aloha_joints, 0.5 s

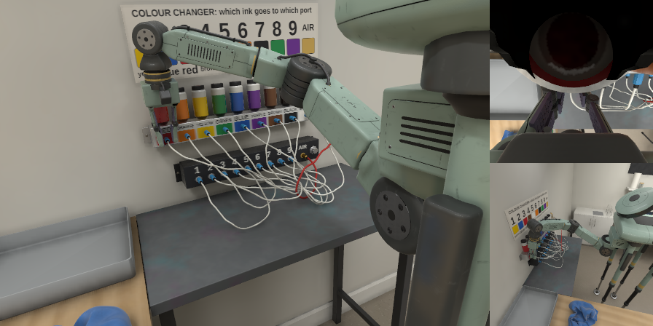R joints 10 115 -80 69 101 -103 61, 772 267 243, 18 0 -98, 0 -100 0, 25. Torso joints 584. Base. Camera -10 360 416, 88 -35 -33, -40 -91 -8
[0.180, 2.014, -1.390, 1.201, 1.766, -1.798, 1.072, 0.21, 0.584, 0.000, 0.000, 0.000]

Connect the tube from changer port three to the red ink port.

[0.185, 2.039, -1.386, 1.209, 1.792, -1.808, 1.083, 0.54, 0.584, 0.000, 0.000, 0.000]
